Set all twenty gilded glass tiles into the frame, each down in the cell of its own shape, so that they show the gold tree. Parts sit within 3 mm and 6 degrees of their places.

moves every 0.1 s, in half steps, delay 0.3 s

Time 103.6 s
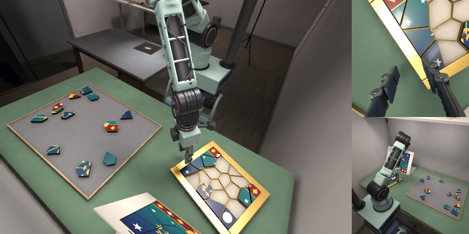C546 R524641340514599503526499403048e494507391

R401500539503564499500
R401500539503564499500
R402500537504564500500
R400500538504564500500
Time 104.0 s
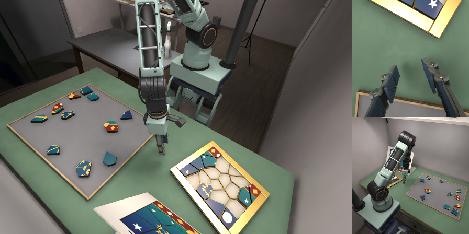C546 R502641348516599498478502403048e486503402

R402500537504562500500
R402500537504564500500
R402500537504564500500
R402498537504562500500
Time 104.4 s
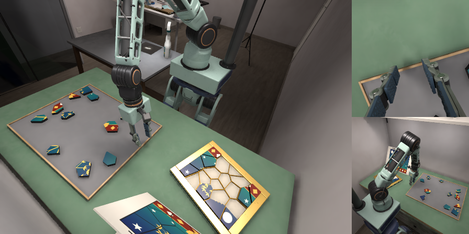C546 R480641356515599493435505425047e481501411

R402500537504562500500
R402500537506564501500
R401500539506564501500
R401500539506564501500
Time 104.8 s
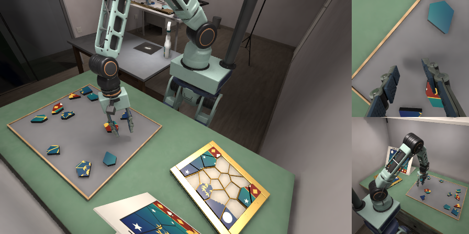C546 R459641364512599490407507464048e478502417

R401500539506564501500
R400500537506564501500
R402500537506564501500
R400500538508564501500
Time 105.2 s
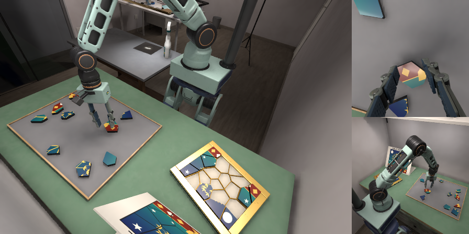C546 R437641372508599490401509512048e474505419

R400502537508564501500
R403506536508562501500
R402512537508562501500
R410518534507558503500
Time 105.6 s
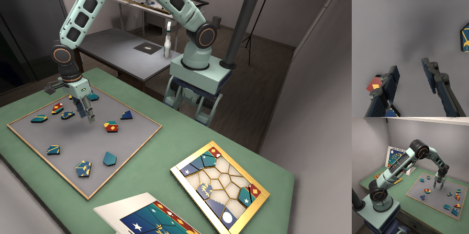C546 R416641380504600493418508557048e469511418

R418520531507554503500
R440516521505540502500
R463510514504524502500
R483504508
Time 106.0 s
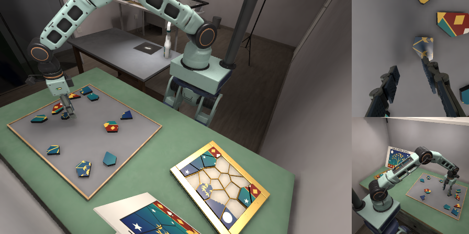C546 R395644388502600497452503588048e463523415

R495502502501502503500
hold
hold
R500508500
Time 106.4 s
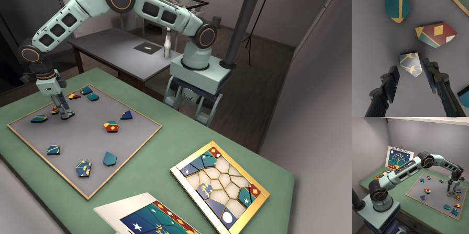C546 R388646391502600499467501594048e459531414

R500514500
R500518500
R500514500
R500510500
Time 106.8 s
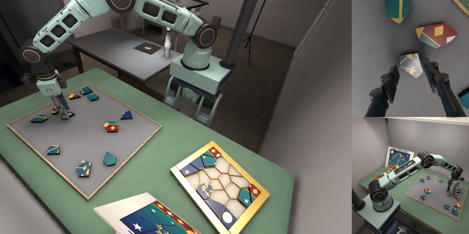C546 R388647391501600500467501594048e459531414

R498506499
hold
hold
R500500500500500500487
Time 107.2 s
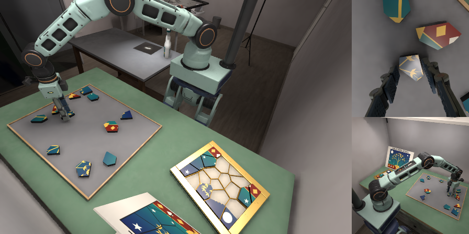C546 R388650391501600500467501594048e458533414

hold
hold
hold
hold
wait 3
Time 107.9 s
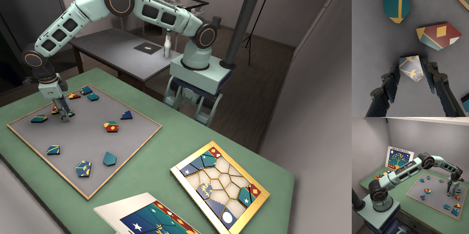C546 R388650391501600500467501594041e458534413

R500498500
R500492500
R502484501
R505470498500498500500
R514460493500496500500
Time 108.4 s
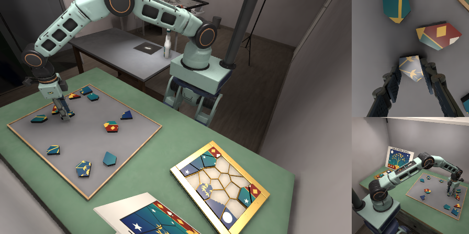C546 R388650391501600500467501594040e458533413

R536460483500492500500
R557464475500488500500
R577476464501484498500
R590488459501480498500
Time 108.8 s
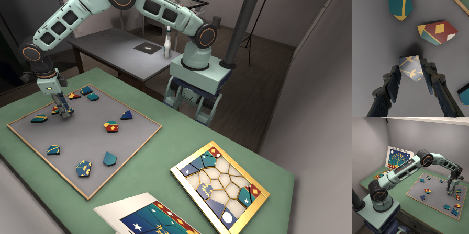C546 R389644390501600500465501594040e460528414

R598498456501478498500
R596498457499478497500
R596500457499478497500
R597500456500478500500
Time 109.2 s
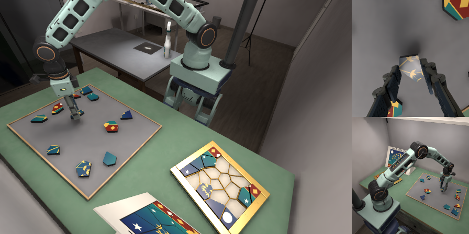C546 R408639382500600500453500588040e469515411

R599500455500478500500
R599500455501478498500
R598500456501478498500
R598500456501478498500
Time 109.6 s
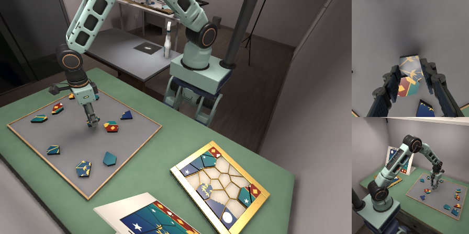C546 R429639373500600499439501579040e479506407

R596500457499480497500
R597500456498480499500
R597500456500478500500
R599498455500478500500
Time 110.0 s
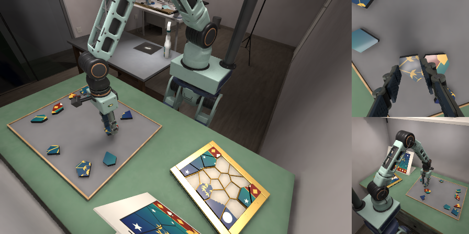C546 R451639363501600500426501568040e489501402

R597500456501480498500
R598500456501478498500
R596500457500478500500
R597498456498478499500
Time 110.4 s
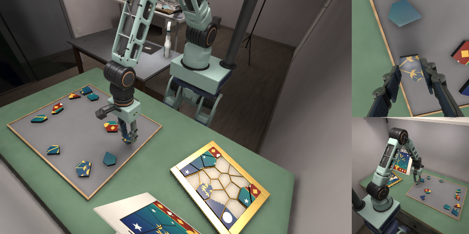C546 R469639355500600499418501557040e499498398

R599500455499478497500
R598500456501478498500
R598500456500478500500
R598500456500478500500
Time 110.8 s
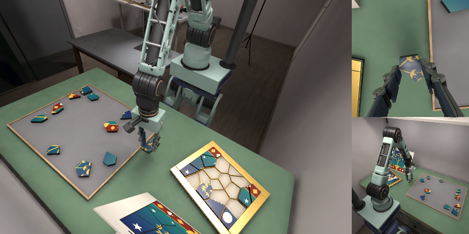C546 R493639344501600499409501540040e509496392

R599500455500478500500
R597502456500478500500
R597506456498478499500
R598510456498480499500
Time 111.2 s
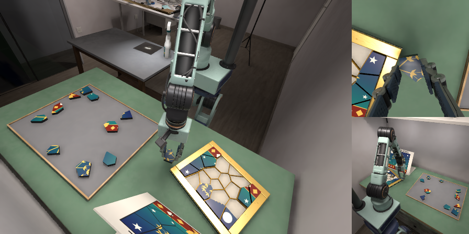C546 R512639336501600500404501527040e519497387

R590514459498480499500
R582516464498482499500
R560512474498488499500
R536508483498492499500
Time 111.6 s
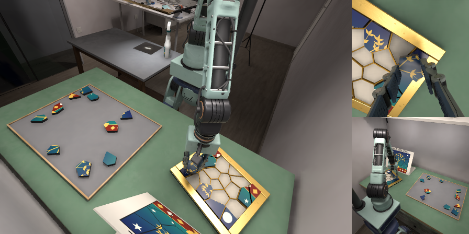C546 R536640326501600500400501509040e529501381

R514504493
hold
R500498500
hold
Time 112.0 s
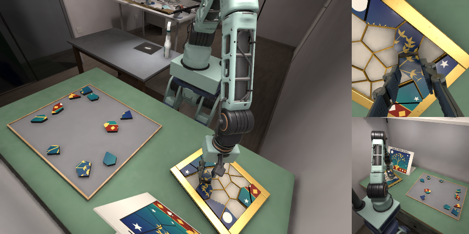C546 R547643321501600500400501501040e536505377

R500500500502500501500
R499504502
R498508504
R498510504
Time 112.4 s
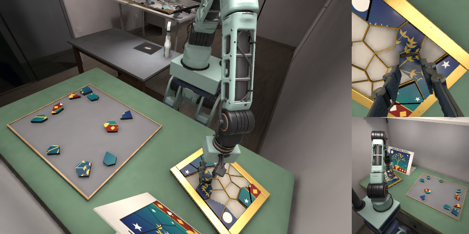C546 R547643321501600500400501500040e536506377

R499510502
R502510501
R502510501
R500510500
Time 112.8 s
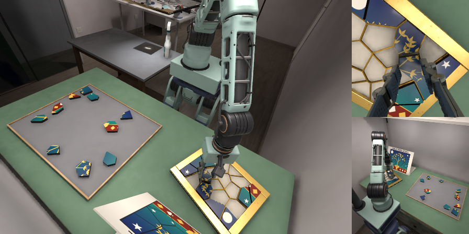C546 R547645321501600500400501500040e536506376

R500510500
R500508500
R500508500
hold
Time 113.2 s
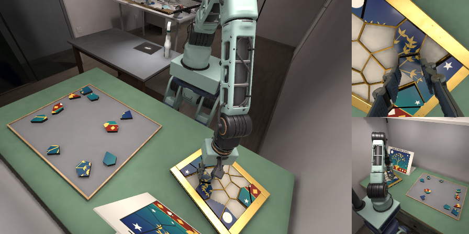C546 R547647321501600500400501500040e536508375

hold
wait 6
R500500500500500500515
R500500500500500500506
hold
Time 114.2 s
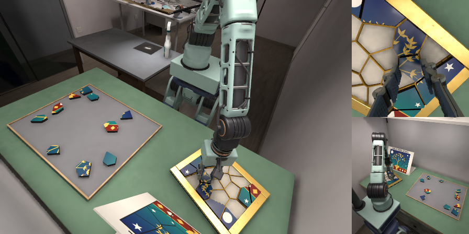C546 R547648321501600500400501500040e536509374

hold
hold
hold
R500498500
